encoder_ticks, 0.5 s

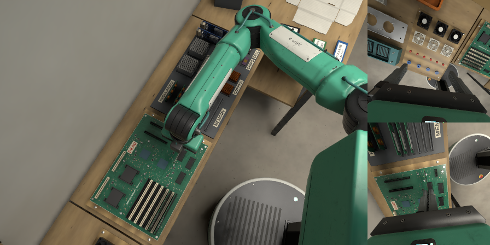R joints 67 42 -78 120 -107 95 -2, 475 -150 75, 0 0 -100, -97 22 0, 2. L joints 92 65 -83 115 95 -98 51, 511 334 224, 0 0 -100, 0 -100 0, 110. Torso joints 635. Base. Camera 399 97 981, 10 -33 -94, -96 -27 0
2810,2525,1166,3410,833,3131,2025,2,3093,2785,1109,3356,3124,935,2624,110,635,0,0,2048

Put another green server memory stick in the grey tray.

2775,2746,1194,3471,855,3075,1877,0,3093,2784,1108,3355,3123,935,2624,110,635,0,0,2048
